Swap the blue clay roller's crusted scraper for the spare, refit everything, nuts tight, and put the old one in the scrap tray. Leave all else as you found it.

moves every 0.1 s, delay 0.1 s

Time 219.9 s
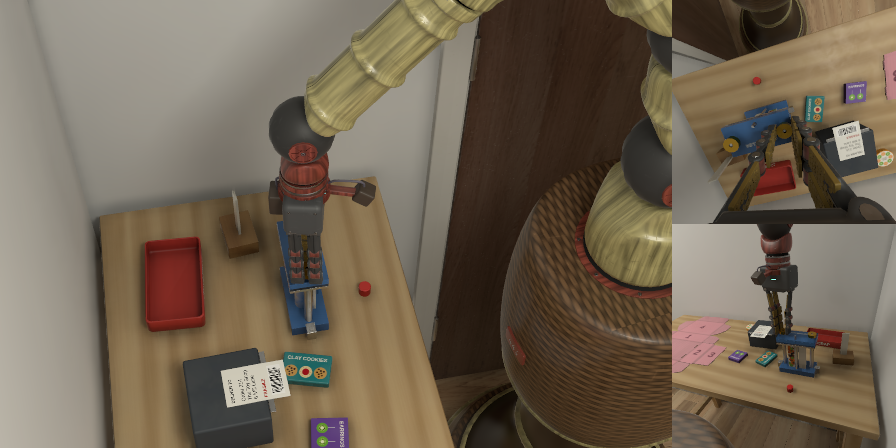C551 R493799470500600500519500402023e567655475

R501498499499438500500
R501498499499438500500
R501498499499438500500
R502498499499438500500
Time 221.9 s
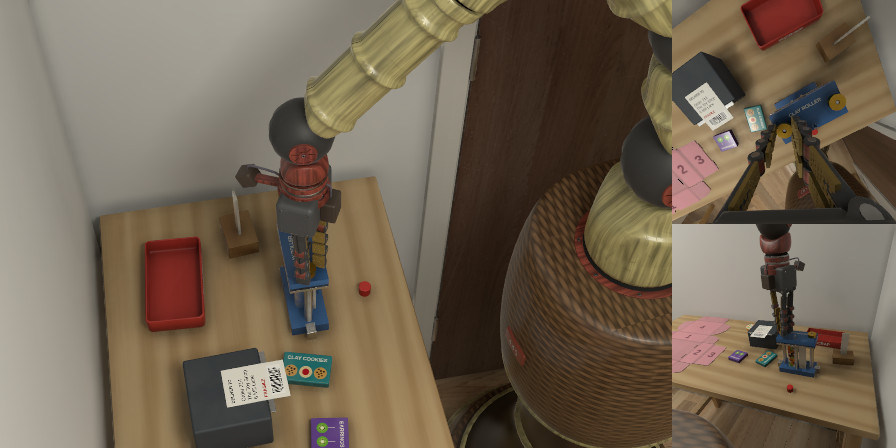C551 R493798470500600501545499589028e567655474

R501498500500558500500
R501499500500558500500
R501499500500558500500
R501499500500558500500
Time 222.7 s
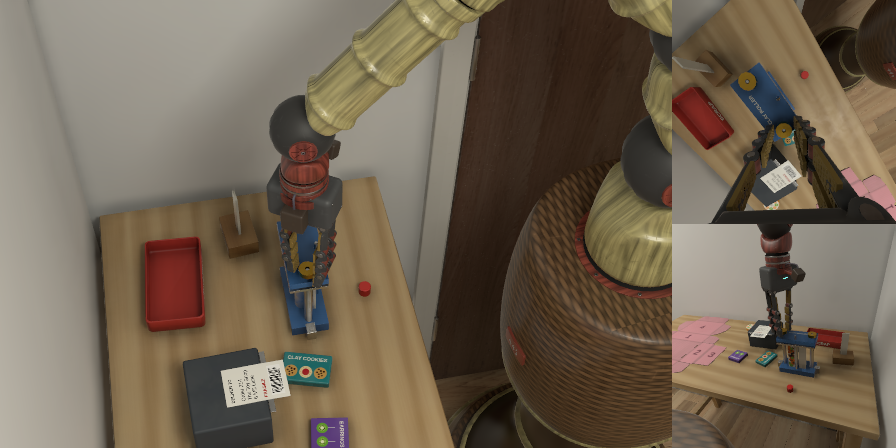C551 R493798470500600499584500446032e567655475

R501499500501558499500
R501499500500558500500
R501498500500558500500
R501498501500558500500
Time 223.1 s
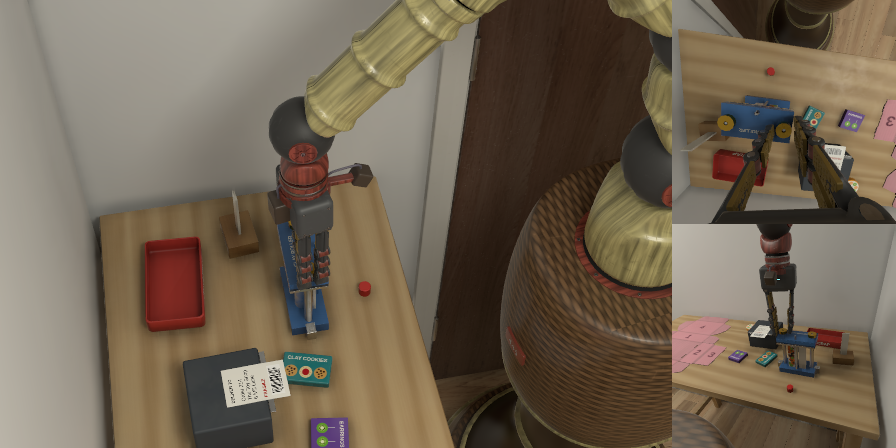C551 R493798470500600500517500401032e567655475

R501498501500558500500
R501499500500558500500
R501499500500557500500
R501499500500557500500
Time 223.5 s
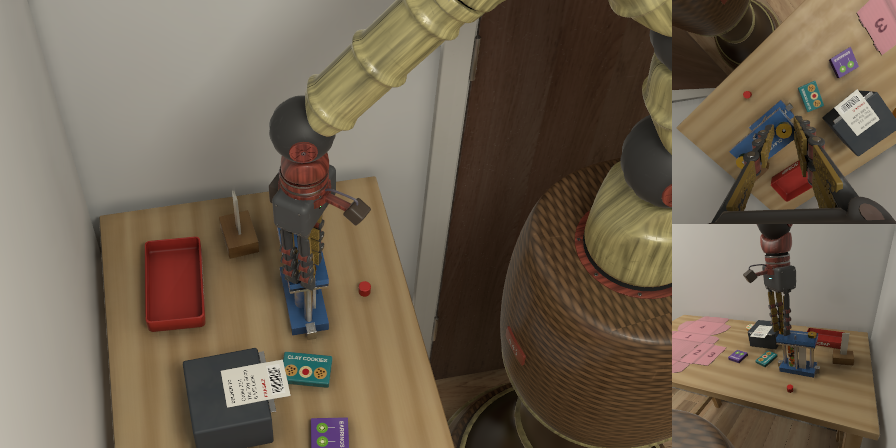C551 R493798470500600500438500421032e567655475

R501498500500558500500
R501498500500558500500
R501498501501558500500
R501499501501558500500
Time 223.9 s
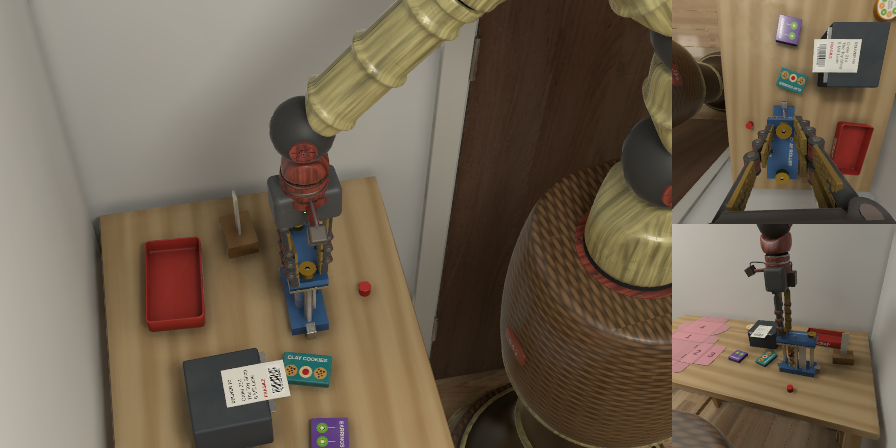C551 R493798470500600500400500493032e567655475

R501499500500557500500
R501498500500557500500
R501498500500558500500
R501498500500558500500
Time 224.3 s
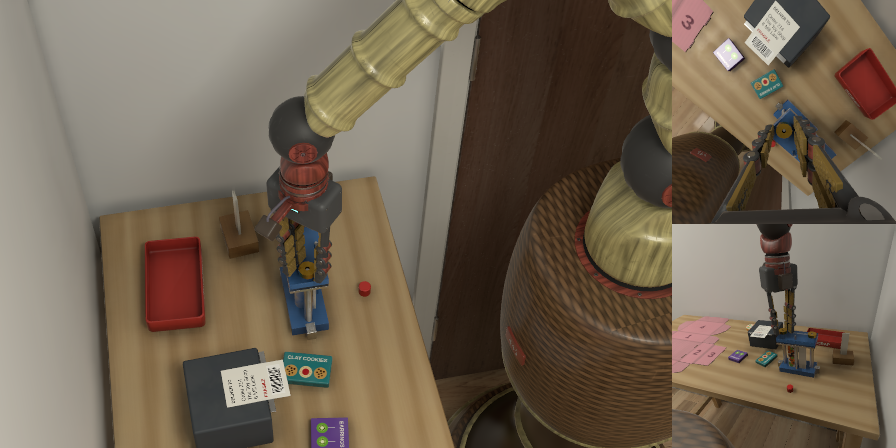C551 R493798470500600500428500569032e567655474

R501499500500554500485
R501498501501534500500
R501499500501509500500
R501498500500477500500
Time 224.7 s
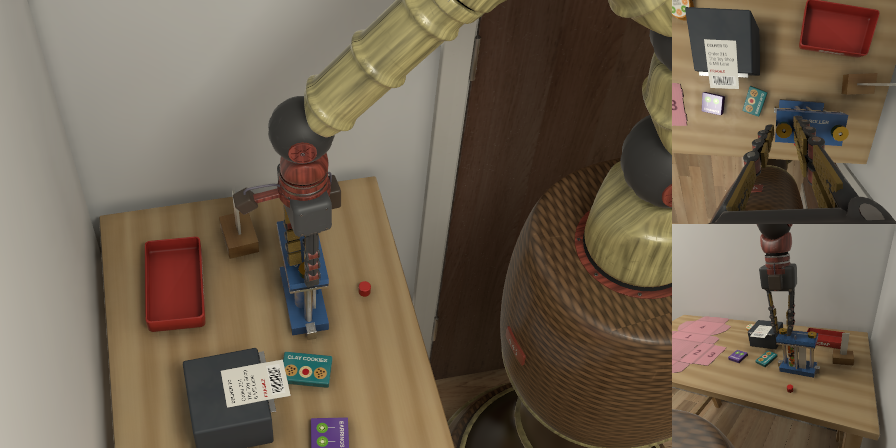C551 R493798470500600501469500595032e567655474

R501499500499452500500
R501498501499440500500
R501498501499439501500
R501498500500438501500
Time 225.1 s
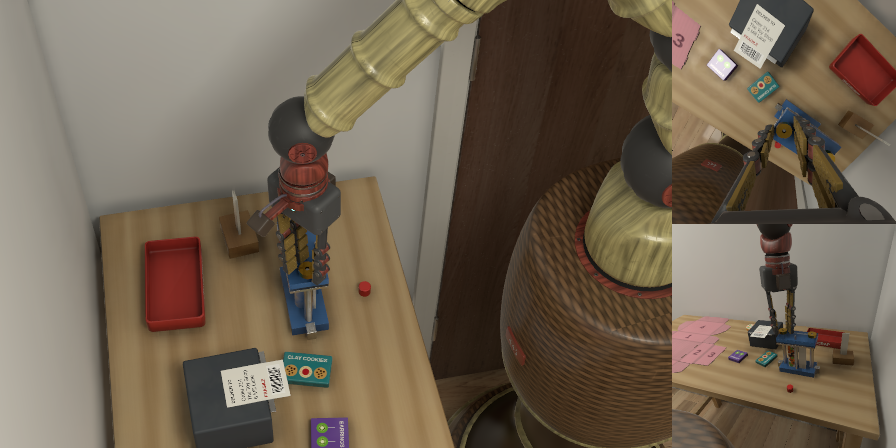C551 R493798470500600500412500547029e568655475

R502499500500438500500
R500498500500438500500
R500498500499438500500
R500498500499438500500
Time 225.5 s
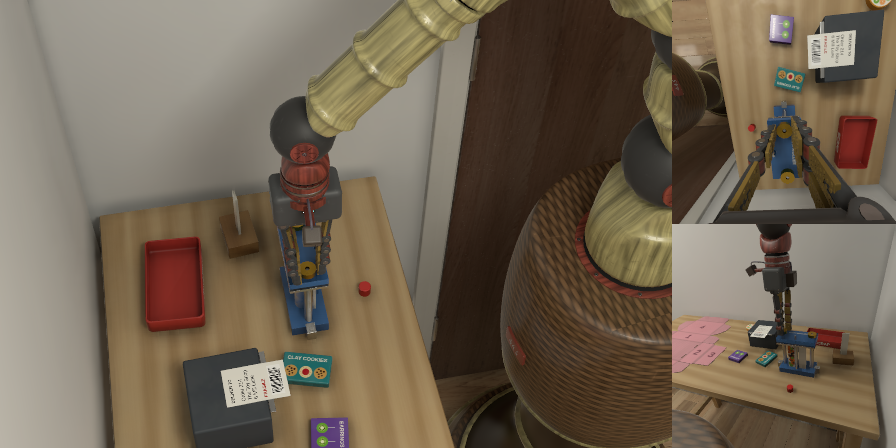C551 R493798470500600500408500461023e568655475

R500498500500438500492
R500498500500438501500
R500498500499438501500
R501498499499437500500
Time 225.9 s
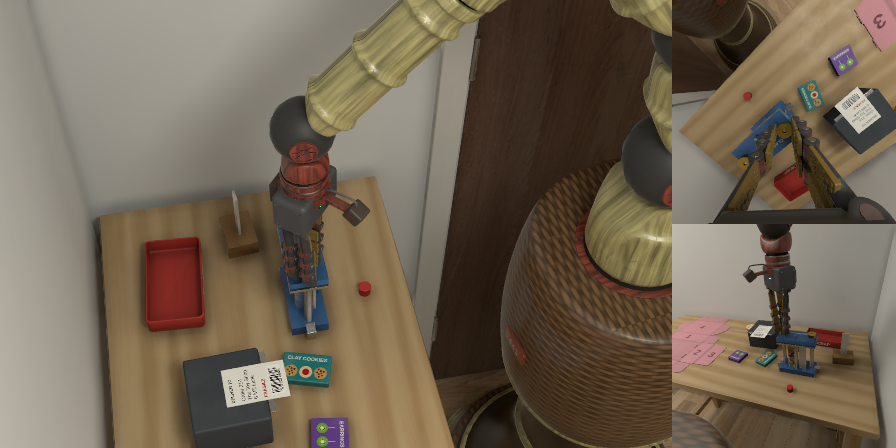C551 R493798470500600500473500404023e568655475

R501498499499437500500
R501498499499438500500
R501498499499438500500
R501498499499438500500
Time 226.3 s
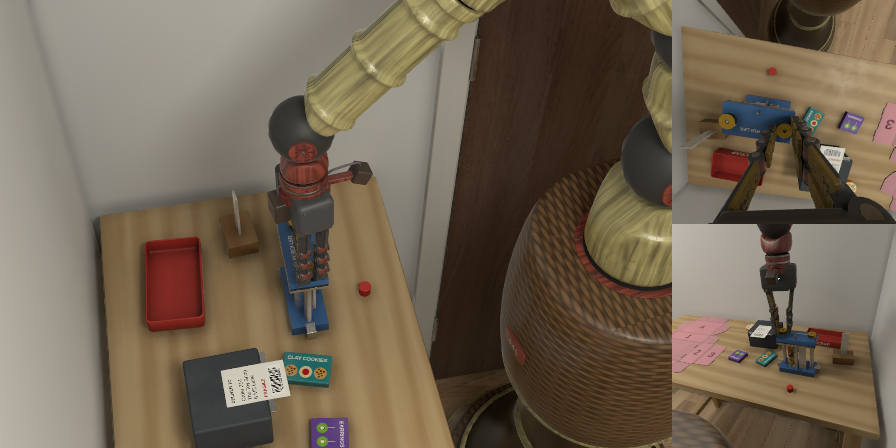C551 R493798470500600500559500419023e568655475

R501498499499438500500
R502498499499438500500
R502498499499438500500
R502498500499438500500
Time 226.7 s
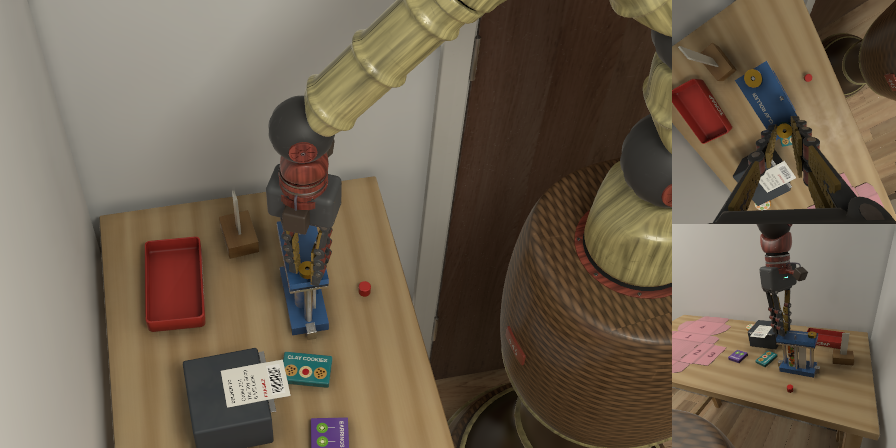C551 R493798470500600500600500495023e568655474

R502498500499438500500
R502498500500438500500
R502498500500437500500
R502498500500437500500
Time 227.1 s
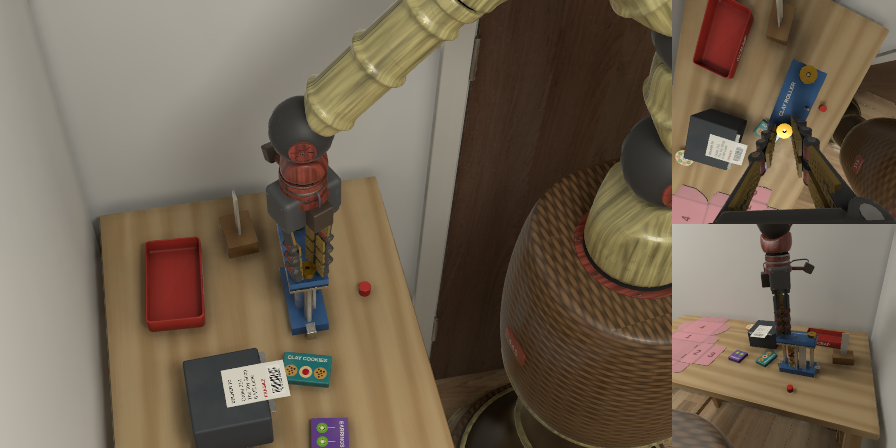C551 R493798470500600500566500575023e568655474

R502498500500442500500
R502498501500463500500
hold
R501498501500497500500
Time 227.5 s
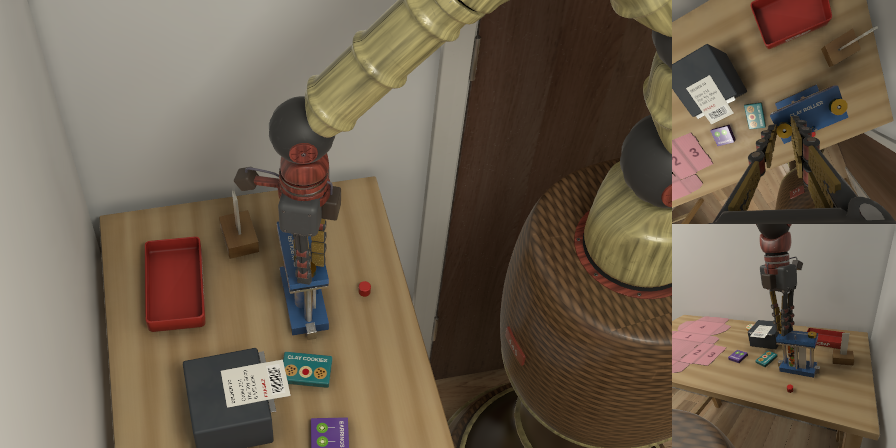C551 R493798470500600500516500599023e568655474

hold
hold
R501498501500501500510
R501498501500504500509
R501498501500523500500
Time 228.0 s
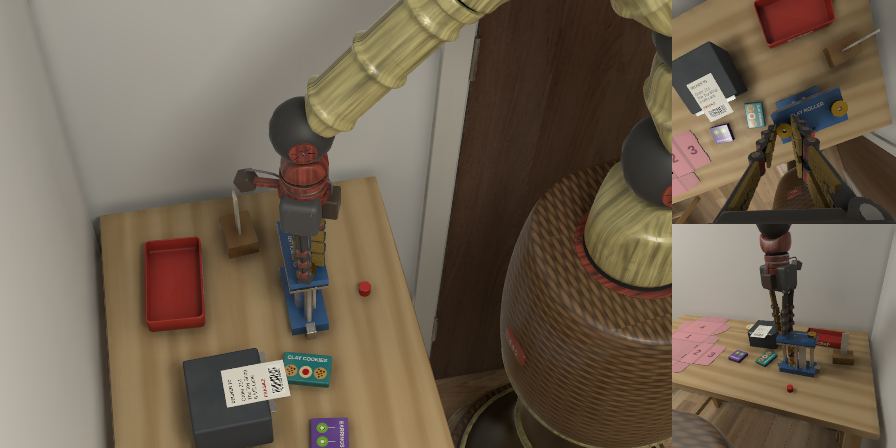C551 R493798470500600500516500599023e568655474

R501498501500545500500
R501498500500556500500
R501499500500558500500
R501499500500558500500
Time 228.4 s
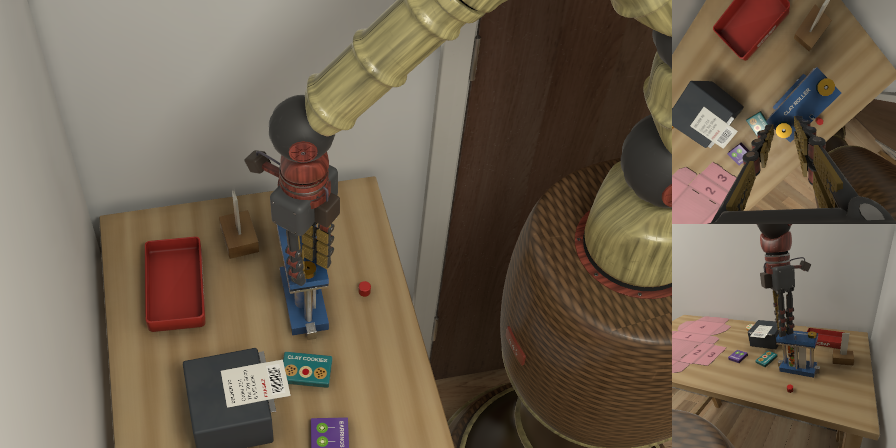C551 R493798470500600500571500571032e568655475

R501499500500558500500
R501498500500557500500
R501498501500557500500
R501498501501558499500
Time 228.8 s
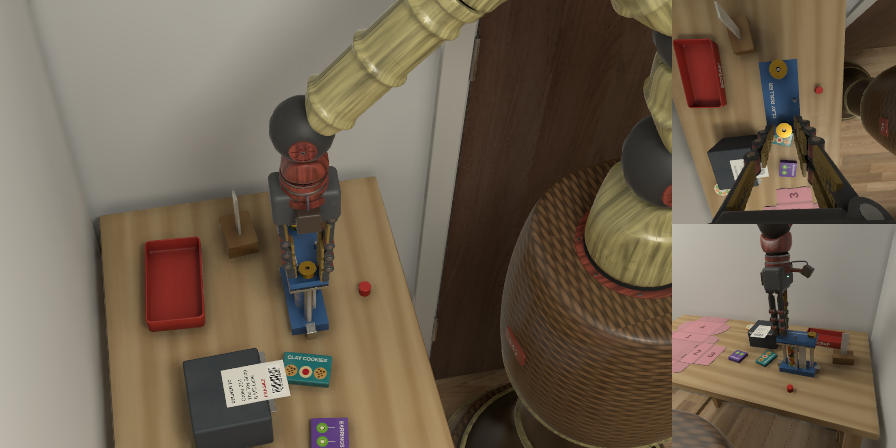C551 R493798470500600500600500495032e568655475

R501499500501558499500
R501499500500558500500
R501499500500558501500
R501498501500558500500
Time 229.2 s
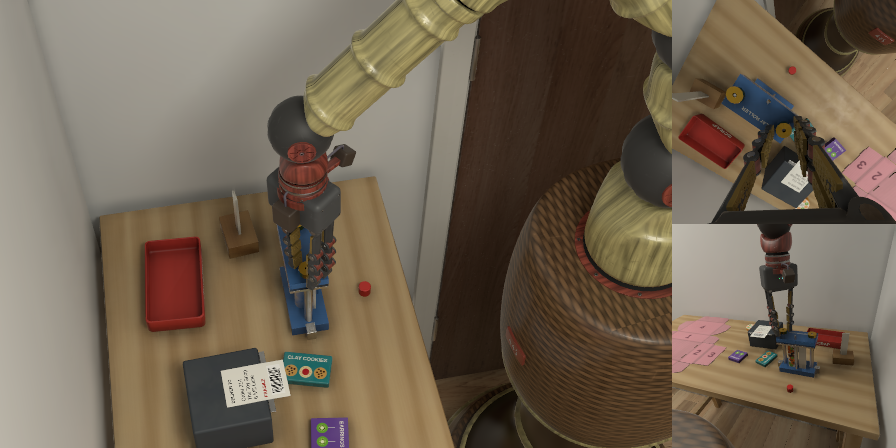C551 R493798470500600500563500422032e568655475

R501498500500557500500
R501499500500557500500
R501499500500558500500
R501498501500558500500
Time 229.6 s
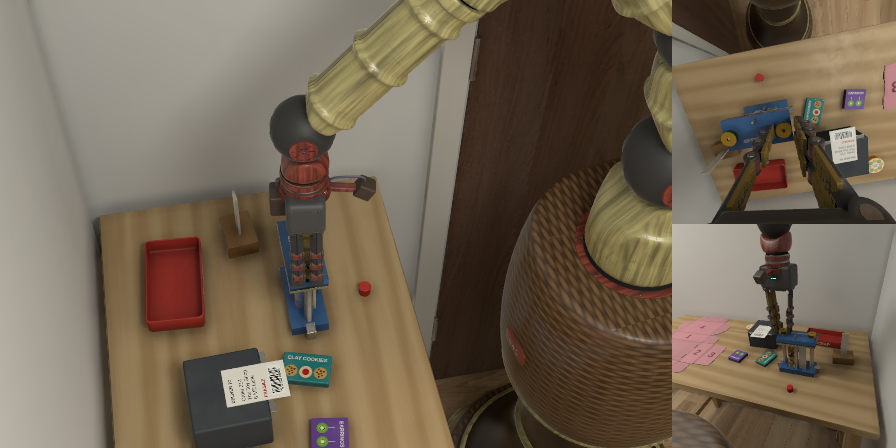C551 R493798470500600500485500401032e568655475

R501498501500558500500
R502498500500558500500
R501499500500558500500
R501499500500557500500
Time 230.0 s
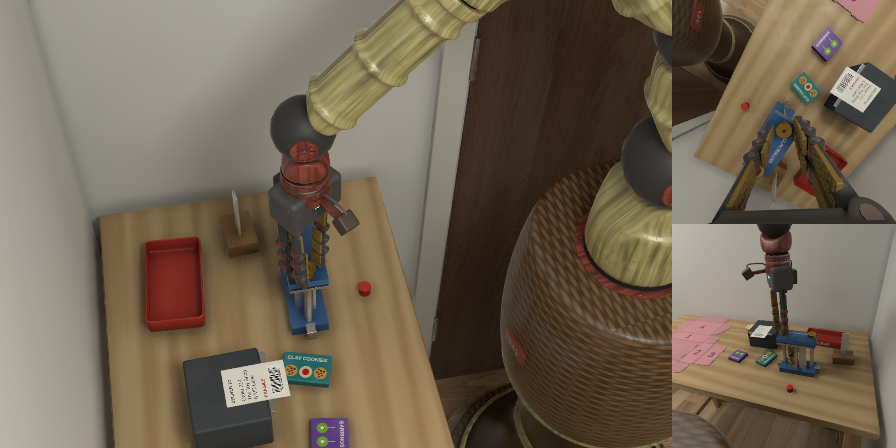C551 R493798470499600500417499445032e568655475

R501499500500557499500
R501498500500558500500
R501498501500558500500
R501498501500558500500
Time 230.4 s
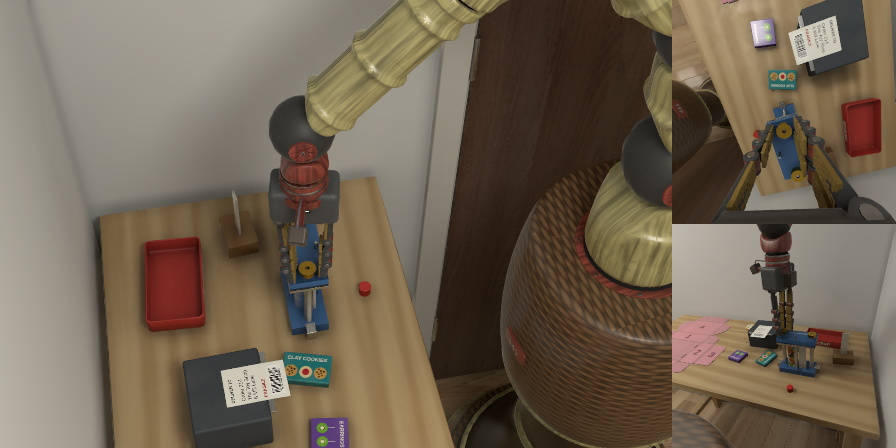C551 R493798470500600500403500525032e568655475

R501499500500558500500
R501499500501558500500
R501499500501554500485
R501498500500534500500
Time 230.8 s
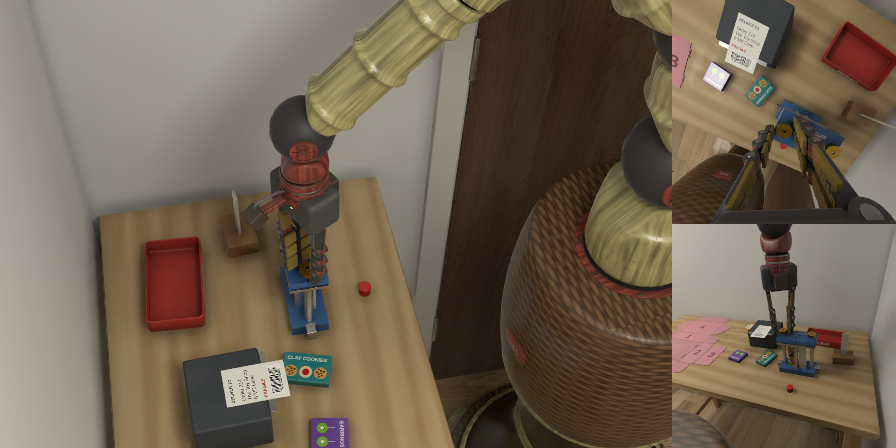C551 R493798470500600500453500588032e568656474

R501498500500509500500
R501498501500477500500
R501499500500452500500
R501499500499440500500
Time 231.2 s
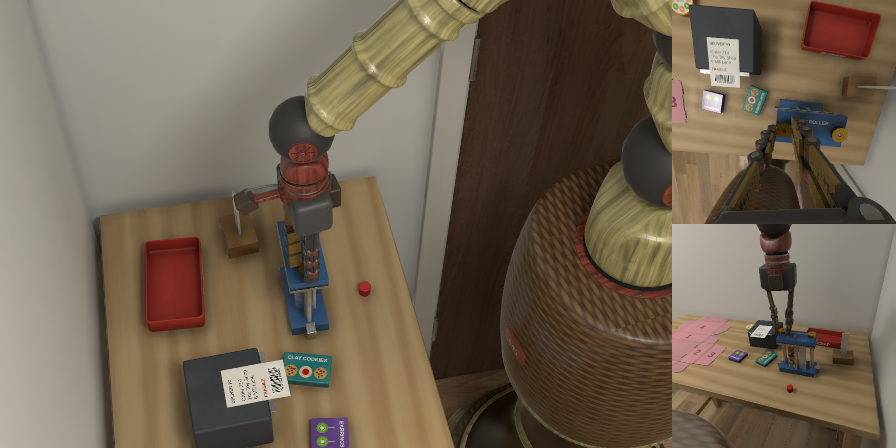C551 R493798470500600500450500587024e568656474

R501498500499438500500
R501498500499438500500
R501498500500438500492
R501498500500438500500
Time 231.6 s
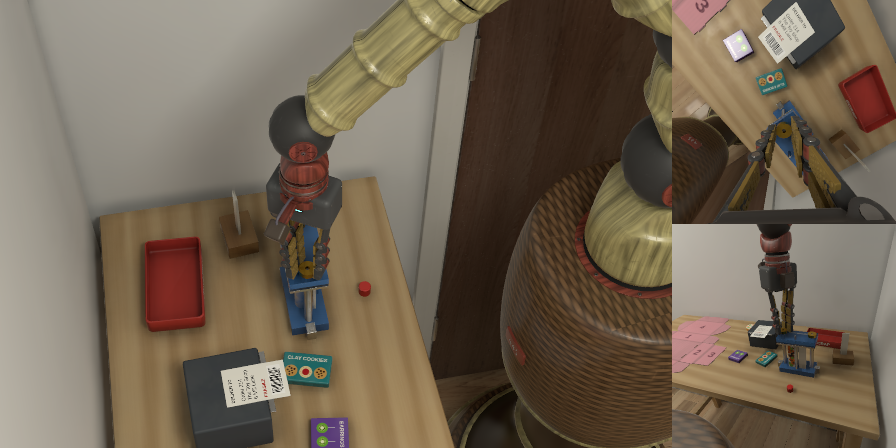C551 R493798470500600500401500516023e568656474

R501498500499438500500
R501498500499438500500
R501498500499438500500
R501498500499437500500
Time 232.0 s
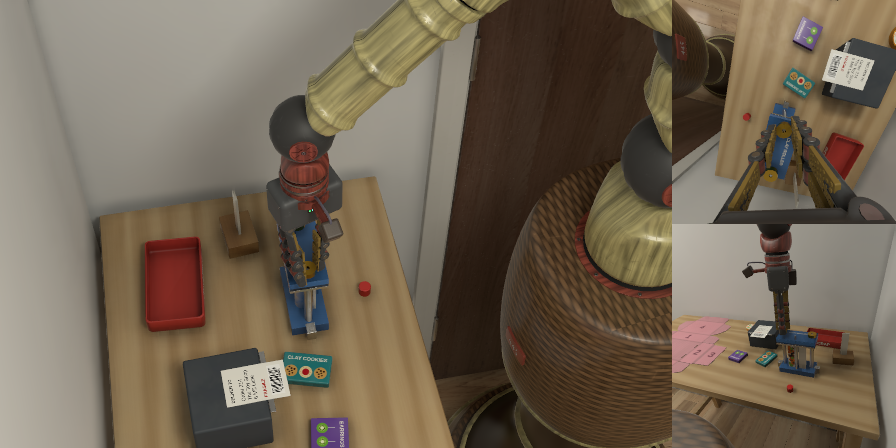C551 R493798470500600500426500433023e568656475

R501498500499437500500
R501498500499438500500
R501498500499438500500
R501498500499438500500
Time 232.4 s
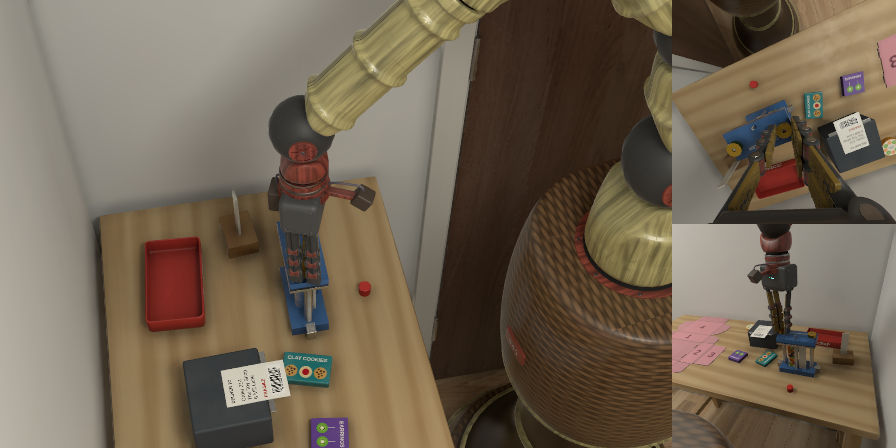C551 R493798470500600500506500400023e568656475

R501498500499438500500
R501498500499438500500
R501498500499438500500
R501498500499438500500
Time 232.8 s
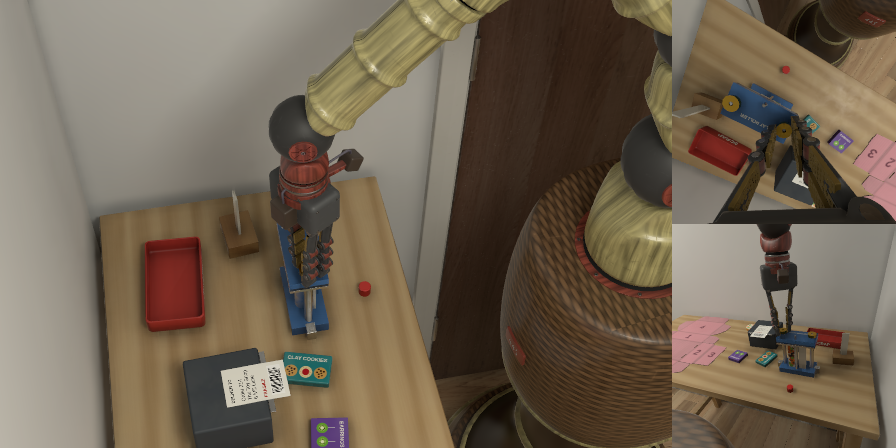C551 R493798470500600500582500442023e568656475

R501498500499438500500
R501498500499437500500
R501497500500437500500
R501497500500438500500
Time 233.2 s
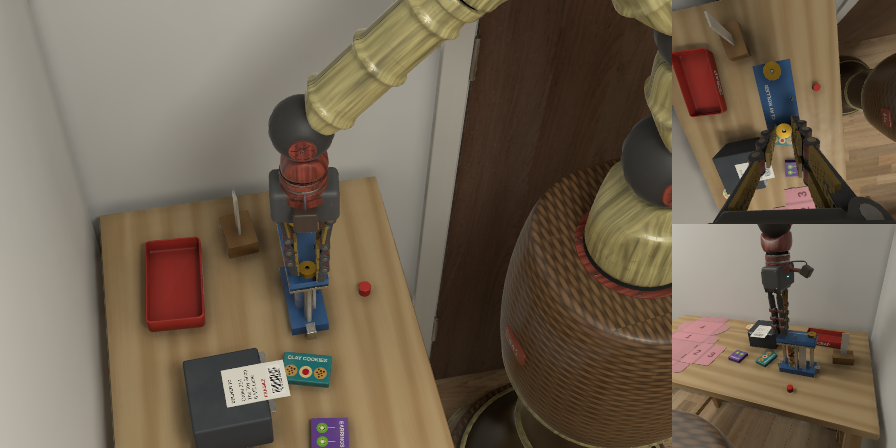C551 R493798470500600500596500528023e568656475

R501496500500438500500
R501496500499438500500
R501496500499442500500
R501496500500463500500
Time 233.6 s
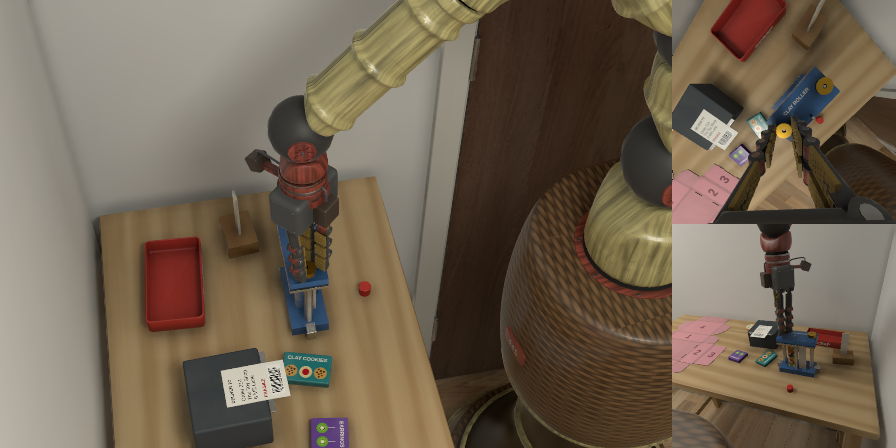C551 R493798470501600500538499592023e568656475

R501496500500485501500
hold
hold
R501498500500500500500
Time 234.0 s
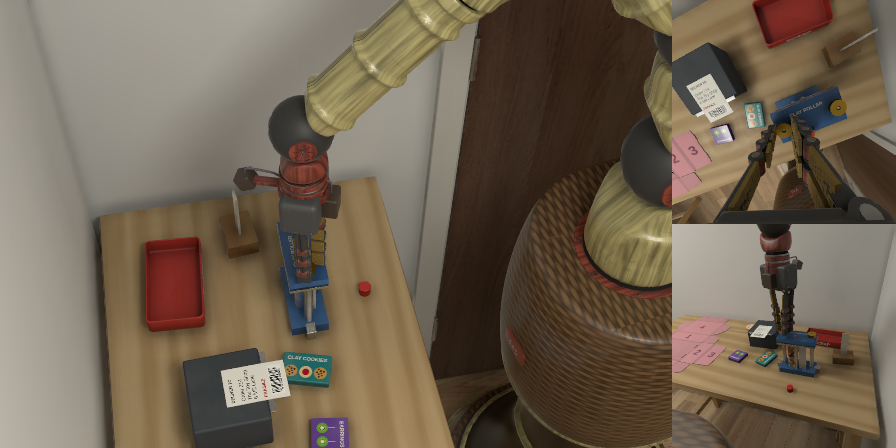C551 R493798470500600501516499599023e568656474

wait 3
R501497500500500500510
R501496500500504500509
R501496500500524500500
R501496500500547500500
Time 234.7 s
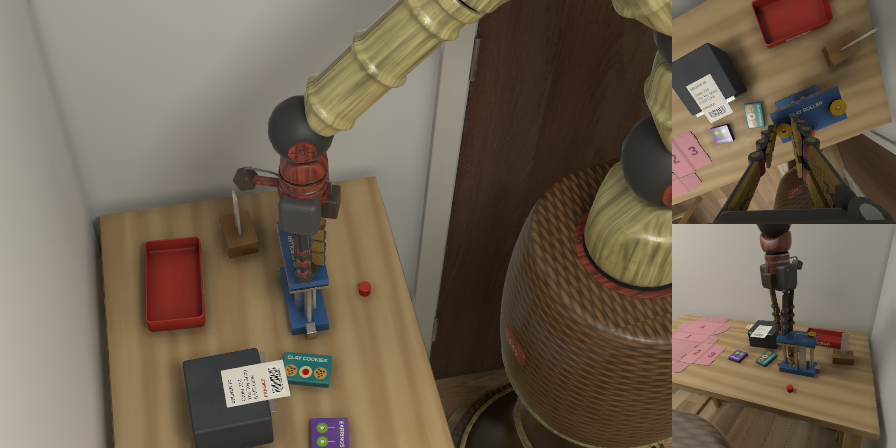C551 R493798470500600501522499598023e568656474

R501496500500559500500
R502499500500561500500
R502500500500562500500
R501500500500562500500
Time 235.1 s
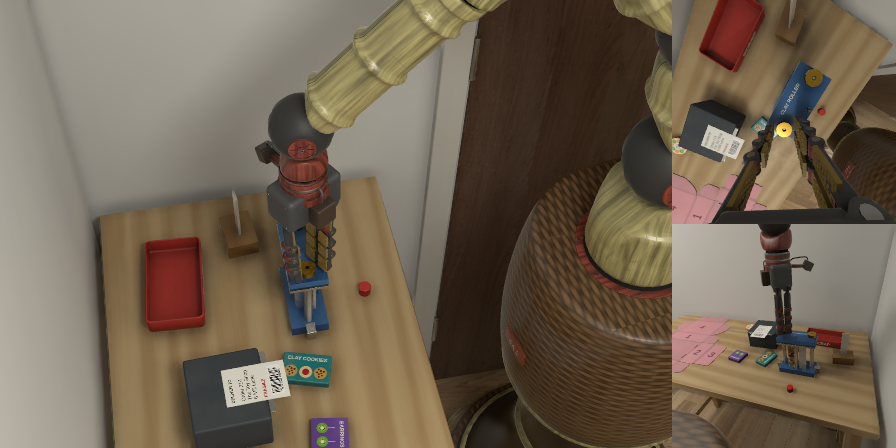C551 R493797470500600500587500550032e569655475

R501500501501562500500
R501500501501561500500
R501499500500561500500
R501499500500562500500
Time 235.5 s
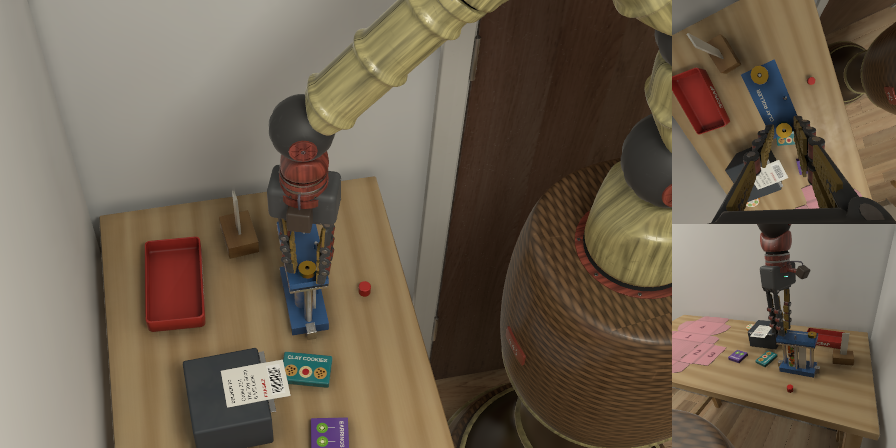C551 R493798470500600500593500464032e568656475

R501499501500562500500
R501499500500561500500
R502499500500561500500
R502499500500562500500
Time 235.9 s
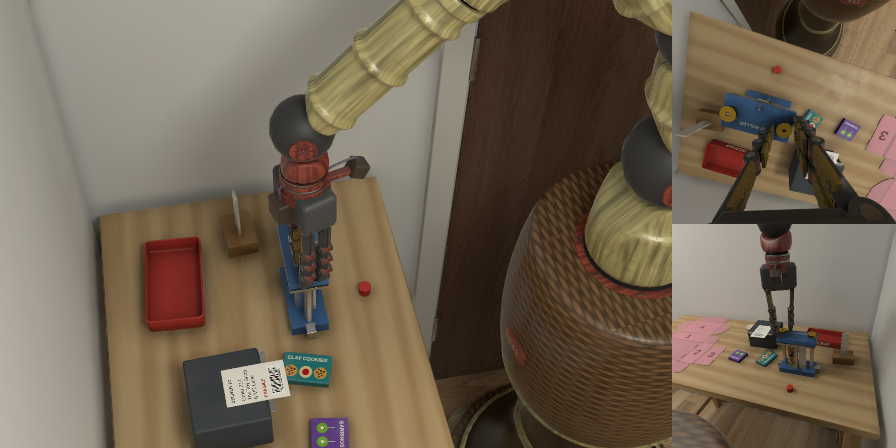C551 R493798470500600500531500405032e568656475

R501499501500562500500
R501499501500557500485
R501499500500536500500
R501499500500510500500
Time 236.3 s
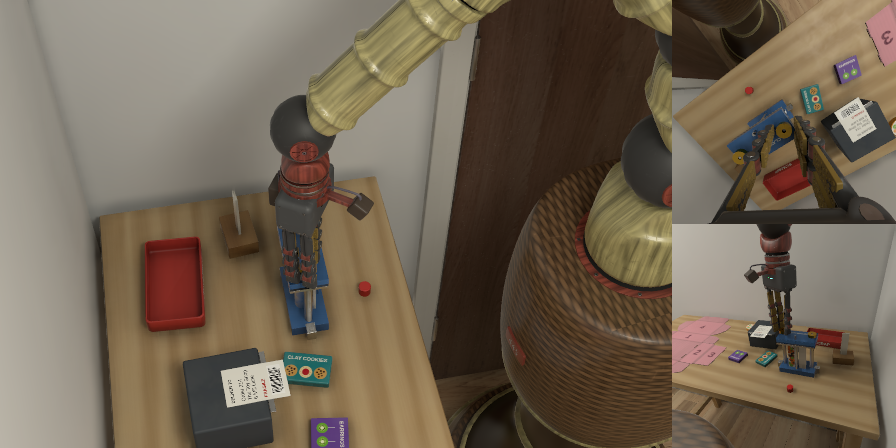C551 R493798470500600500450500413032e568656475

R501498500500478500500
R501498500500453500500
R501498500499441500500
R501498500499438500500
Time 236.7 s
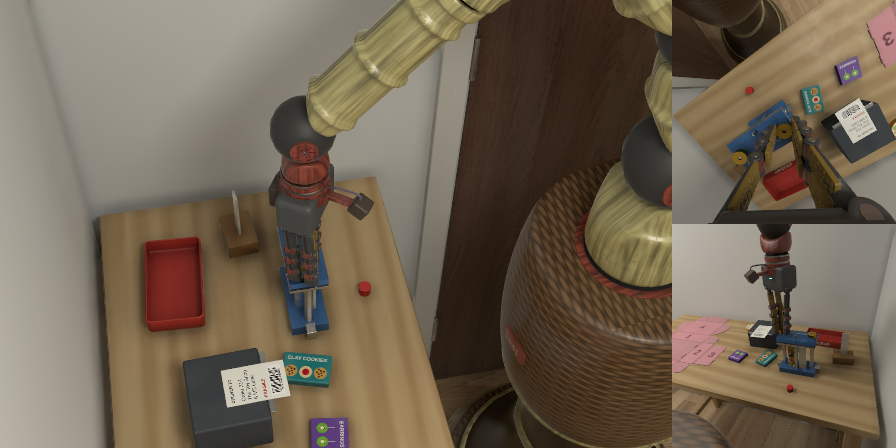C551 R493798470500600500487500401024e568656475

R501498500499438500500
R501498500500438500492
R501498500500438500500
R501498500499438500500
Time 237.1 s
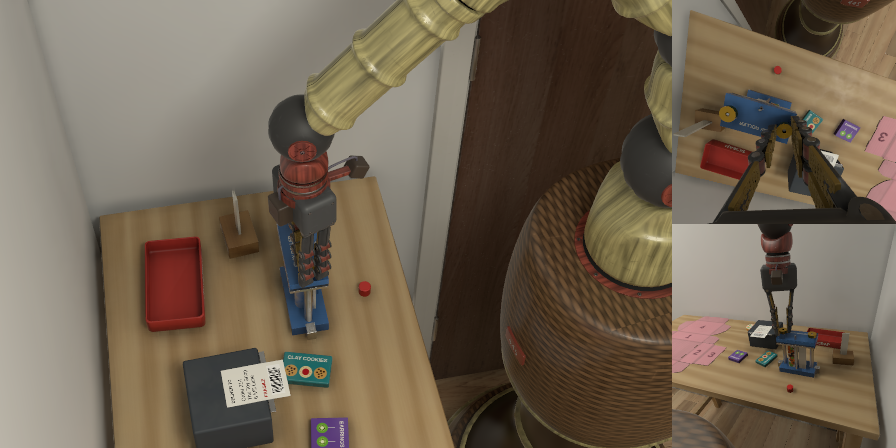C551 R493798470500600500569500428023e568656475

R501498500499439500500
R502498500499439500500
R502497500500438500500
R502497500500438500500
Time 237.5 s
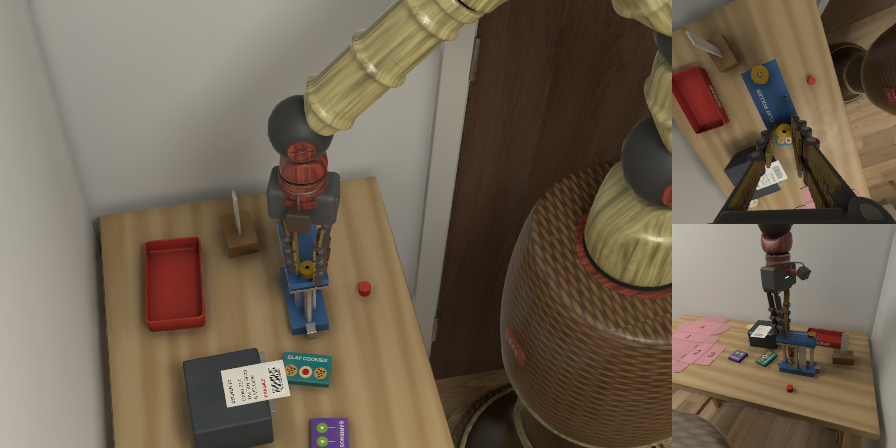C551 R493798470501600500600500508023e568656475

R502496500499438500500
R502496500499439500500
R501495500500439500500
R501495500500442501500
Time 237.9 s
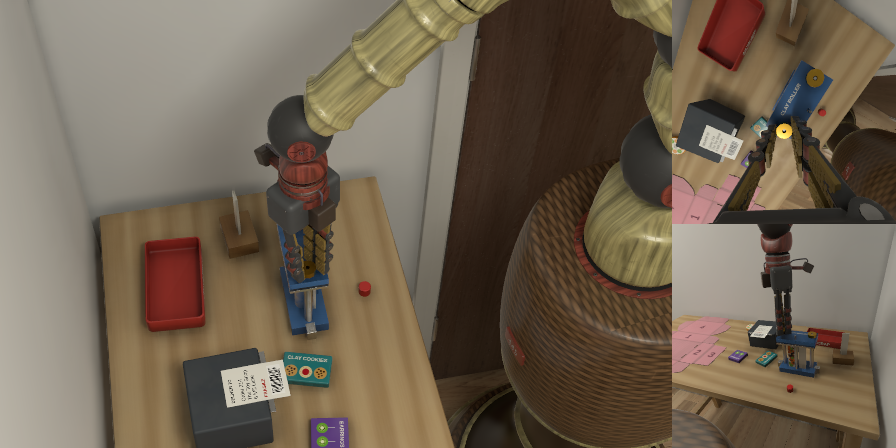C551 R493798470501600500557499582023e568656474

R501495500499463501500
R501495500500486500500
hold
hold
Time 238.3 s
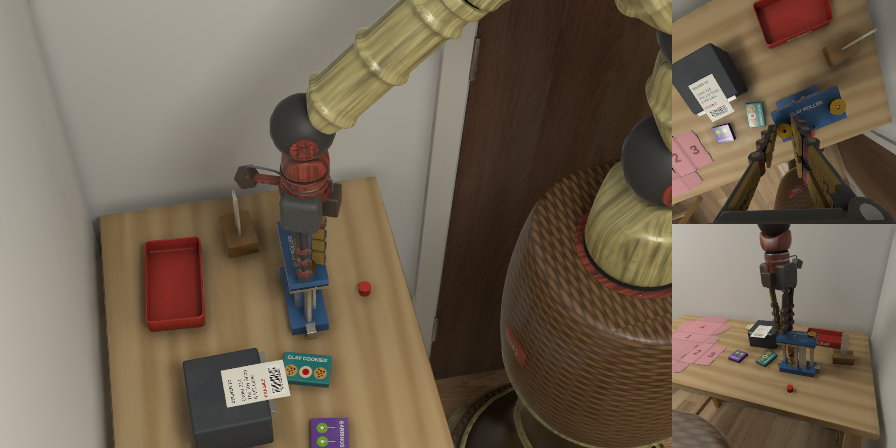C551 R493797470500600501516499599023e569656474

hold
hold
R503488501
R504479501500502500500
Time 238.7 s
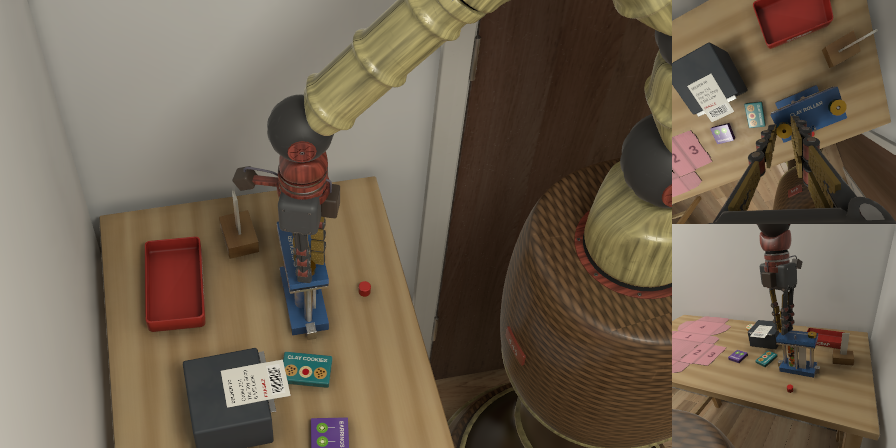C551 R493797470501600501516499599023e569655474

R505479501500516500500
R508487501500533500500
R509492501500544500500
R509493502500548500500
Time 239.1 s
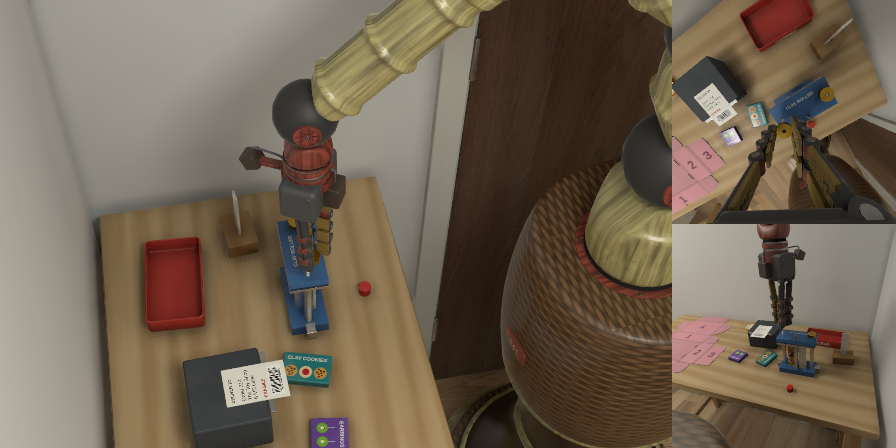C551 R496790470500600500546500589023e575652475

R510494502500550500500
R511495502500551500500
R511497501501551500500
R511501501501551499500
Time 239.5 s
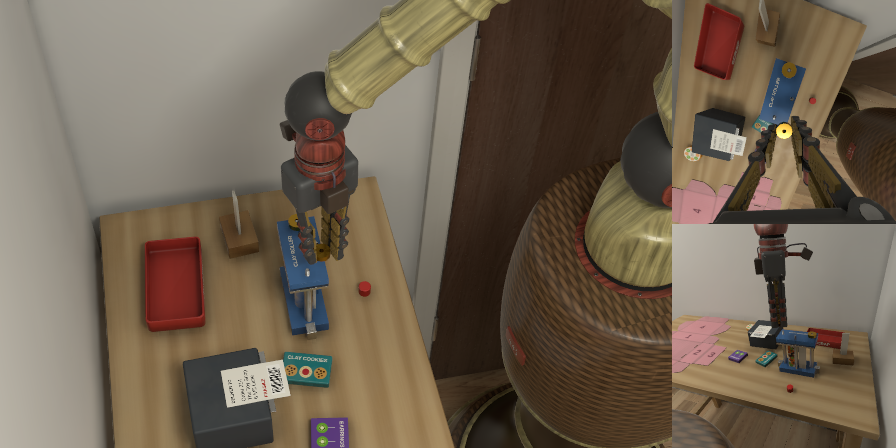C551 R499789471500600500593500536023e579651475

R511505502500551499500
R511509502500551500500
R511514502500551500500
R512519502501551500500
